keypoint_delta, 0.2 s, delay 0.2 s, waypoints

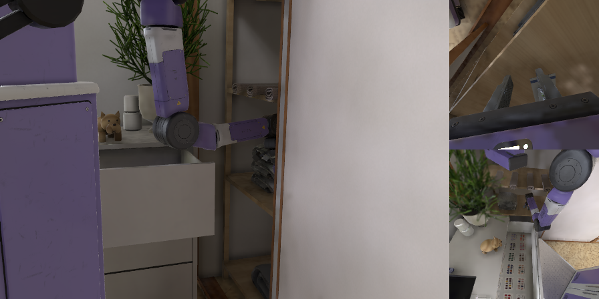R 230 445 1314, 30 95 -7, 25 0 97, 46. Camera 494, 0 20 98, 100 -2 0

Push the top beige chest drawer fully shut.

R402494490498500501498500501
